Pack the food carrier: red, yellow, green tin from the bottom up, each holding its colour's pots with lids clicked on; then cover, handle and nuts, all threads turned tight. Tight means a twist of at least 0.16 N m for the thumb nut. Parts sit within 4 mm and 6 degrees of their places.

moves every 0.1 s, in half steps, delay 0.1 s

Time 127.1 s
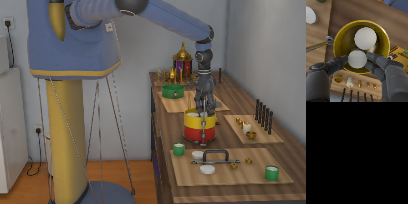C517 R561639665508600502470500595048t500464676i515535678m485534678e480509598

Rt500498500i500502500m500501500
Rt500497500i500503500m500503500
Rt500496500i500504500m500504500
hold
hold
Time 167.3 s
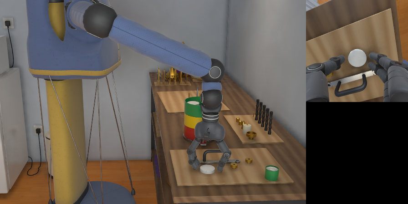C517 R552662578499600501406499535068t500454676i515544678m485544678e454527585

hold
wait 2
R499498503
Rt500504500i500496500m500496500
Rt500512500i500488500m500488500
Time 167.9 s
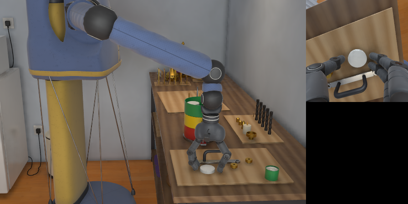C517 R552663578499600501406498535068t500454676i515545678m485544678e455529586

hold
R496498501t500512500i500488500m500488500
R496498501
Rt500502499i500498499m500499499
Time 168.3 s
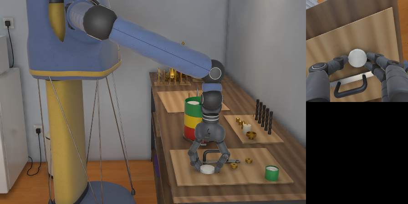C517 R552663578499600501406499535048t500464677i515536679m485534679e454529585

R498496501t500503499i500498499m500499499
R498488501
R503476501500502500500t500506499i500495499m500496499
R524470497500512500500
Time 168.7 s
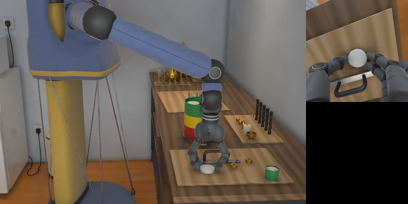C517 R552662577499600501406499535049t500464677i515536678m485534678e454529585

R550472491500522500500
R571476486500532500500
R581478483498536501500
R585476484498538501500
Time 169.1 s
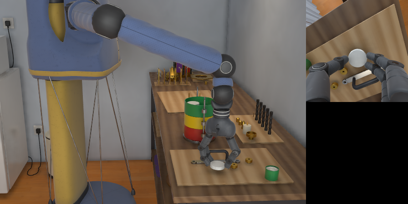C517 R563657575499600501414498551048t500464677i515536678m485534678e462528588

R583476483497536499500e591506543
R583476483497536499500
R583476483499538498500
R585478484499538498500
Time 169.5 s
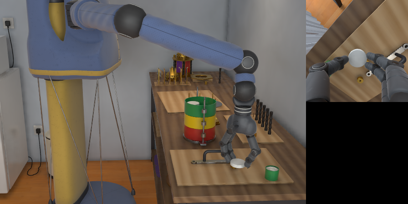C517 R581653570499600501431498572048t500464677i515536678m485534678e480528596

R583478483497538499500
R577478484498534501500
R569480485498530501500
R555484489498526501500e612534605
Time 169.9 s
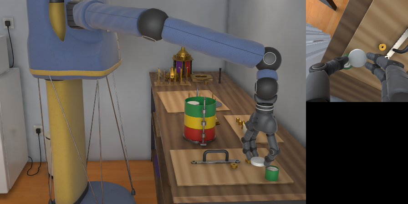C517 R600649565499600502455498589048t500464677i515536678m485534678e506534614

R542488493497522499500e597542597
R533486492497518499500e595560609
R526488496497514499500
R524488503496508499500
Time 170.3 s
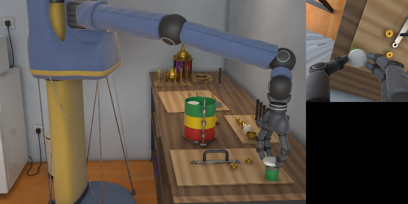C517 R608648563499600503466497594048t500464677i515536678m485534678e519539628

R510492505496506499500
hold
hold
hold
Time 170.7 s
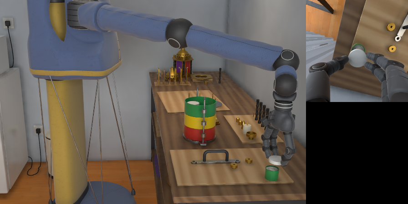C517 R612647563500600501470499595048t500464677i515536678m485534678e526544637

hold
hold
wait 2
R481506506500500500500e486496481
R472516505e471484461
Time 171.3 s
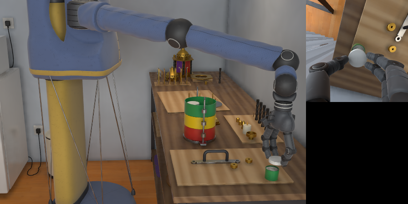C517 R611648563499600501470499595048t500464677i515536678m485534678e525543635

R471520503e475492466
R478520505e491514490
R488518508e505530511
R492516509e512534517
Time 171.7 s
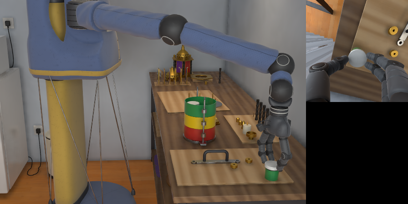C517 R608652562500600501470499595048t500464677i515536678m485534678e520539629

R492510507e512534519
R491508505e512532519
R491504505e512530519
hold
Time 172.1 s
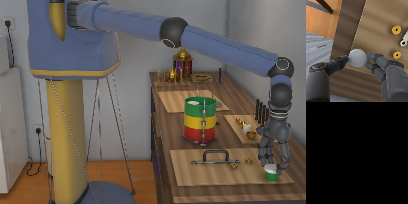C517 R608655562499600501470499595048t500465677i515536678m485534678e521542629

hold
Rt500504499i500496500m500498500
Rt500501500i500499500m500499500
Rt500499500i500501500m500501500
Rt500498500i500502500m500502500
Rt500497500i500503500m500503500
Rt500497500i500503500m500503500
